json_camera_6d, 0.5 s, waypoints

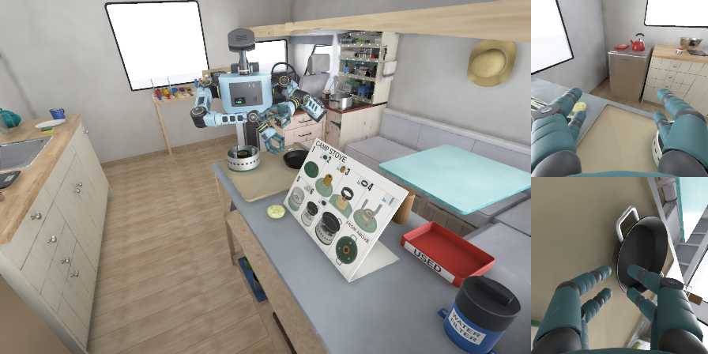R 77 -148 1364, 62 76 19, 69 -42 -59, 20, tips 18 -18 131, 19 18 131, -19 18 131, -19 -18 131. L 32 -255 1133, -64 61 -46, -73 -31 61, 99, tips 19 57 131, 19 -58 131, -19 -57 131, -19 58 131. Base. Camera 637, -6 -86 -51
{"right": {"position": [0.077, -0.148, 1.364], "rotation": [0.368, -0.491, 0.790, 0.693, -0.422, -0.585], "gripper": 0.020, "thumb": [0.018, -0.018, 0.131], "index": [0.019, 0.018, 0.131], "middle": [-0.019, 0.018, 0.131], "ring": [-0.019, -0.018, 0.131]}, "left": {"position": [0.032, -0.255, 1.133], "rotation": [-0.231, -0.726, -0.647, -0.732, -0.309, 0.608], "gripper": 0.099, "thumb": [0.019, 0.057, 0.131], "index": [0.019, -0.058, 0.131], "middle": [-0.019, -0.057, 0.131], "ring": [-0.019, 0.058, 0.131]}, "base": [0.000, 0.000, 0.000]}

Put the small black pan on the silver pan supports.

{"right": {"position": [0.104, -0.111, 1.377], "rotation": [0.367, -0.492, 0.789, 0.693, -0.421, -0.585], "gripper": 0.020, "thumb": [0.018, -0.018, 0.131], "index": [0.019, 0.018, 0.131], "middle": [-0.019, 0.018, 0.131], "ring": [-0.019, -0.019, 0.131]}, "left": {"position": [0.032, -0.255, 1.133], "rotation": [-0.231, -0.726, -0.647, -0.732, -0.308, 0.608], "gripper": 0.098, "thumb": [0.019, 0.057, 0.131], "index": [0.019, -0.058, 0.131], "middle": [-0.019, -0.057, 0.131], "ring": [-0.019, 0.058, 0.131]}, "base": [0.000, 0.000, 0.000]}
